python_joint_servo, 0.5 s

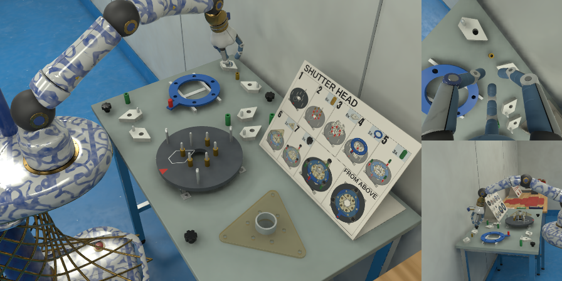R joints -16 54 12 55 -11 54 86, 698 255 114, 28 12 -95, 50 -86 4, 27, tips 0 -22 147, 19 11 147, -19 11 146. Torso joints 534. Base. Camera 278 -1025 994, 18 70 -69, 96 -29 -4
arm.servo_j([-0.280, 0.943, 0.208, 0.968, -0.196, 0.936, 1.506])
arm.gripper.move(0.027)
arm.move_thumb(0.000, -0.022, 0.147)
arm.move_index(0.019, 0.011, 0.147)
arm.move_middle(-0.019, 0.011, 0.146)
torso.move(0.534)
base.move(0.000, 0.000, 0.000)

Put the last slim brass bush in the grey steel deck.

arm.servo_j([-0.329, 1.127, 0.192, 0.728, -0.197, 0.978, 1.511])
arm.gripper.move(0.028)
arm.move_thumb(0.000, -0.022, 0.146)
arm.move_index(0.019, 0.010, 0.147)
arm.move_middle(-0.019, 0.011, 0.147)
